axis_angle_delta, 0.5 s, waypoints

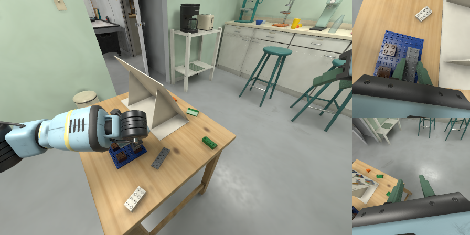R 535 -324 339, 73 -11 -68, -14 -99 0, 42. L 555 225 47, 41 38 -83, 69 -73 0, 31. Base. Camera 226 8 480, 74 7 -67, 9 -100 0

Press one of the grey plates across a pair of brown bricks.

right position: 0.0 0.0 0.0
left position: 0.0 0.0 -1.8; rotation: 0.39 0.87 0.30 0.1; gripper: 2.1
base: 0.0 0.0 0.0
